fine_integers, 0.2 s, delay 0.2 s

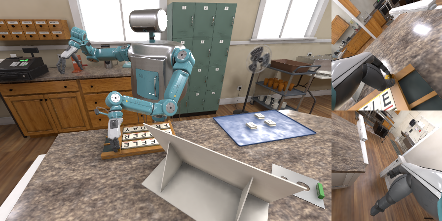R 421 -343 314, 0 0 -100, 100 0 0, 96, tips 15 -12 123, 21 106 124, 4 106 125. L 559 179 56, 0 0 -100, -66 -75 0, 7, tips 18 -30 124, 16 -62 124, 7 -44 72. Base. Camera 864 675 542, -72 -51 -48, -57 82 -1
42123,-34286,31373,-22204,-22224,-40,9600,1505,-1202,12308,2120,10563,12425,406,10632,12533,55883,17917,5553,-29392,11000,-30,730,1789,-3040,12368,1638,-6171,12418,661,-4370,7176,0,0,0

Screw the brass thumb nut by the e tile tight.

42070,-34232,31426,-22219,-22233,-31,9600,1500,-1198,12309,2123,10560,12426,403,10630,12534,55629,18083,5455,-22575,21848,-11,0,1696,-5179,11664,1946,-4080,11637,661,-4374,6668,-16,10,2
